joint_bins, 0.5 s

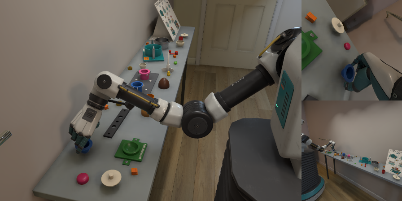R joints 48 -12 74 25 -91 -84, 639 -33 841, 38 0 -93, 1 100 0, 38, tips 15 10 124, 15 82 125, 6 44 74, -10 40 66, -21 39 59. Torso joints 279. Base. Camera 284 498 1403, 19 -82 -55, -98 -22 0

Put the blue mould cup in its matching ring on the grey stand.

128 128 128 128 128 128 59 128 129 128 128 126 128 128 128 125 128 128 126 129 129 126 128 128 128 128
